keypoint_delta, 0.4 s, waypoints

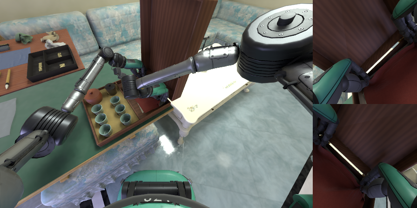R 11 412 343, 16 98 11, 71 -19 68, 0, tips 15 40 125, 21 52 126, 4 50 126, -12 47 122, -28 49 110. L -87 412 498, 20 97 13, -89 23 -39, 0, tips 12 -45 124, 21 -55 127, 4 -58 124, -13 -49 121, -27 -50 109. Base. Head 0 42. Camera 1213, 0 81 59, 100 0 0

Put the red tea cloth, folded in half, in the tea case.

R500503500t502517493i500490496m500497498r499502500l500502500 L499503500499501500499501500t504486495i499513495m500500499r500498501l500497500 B500500500 E500500
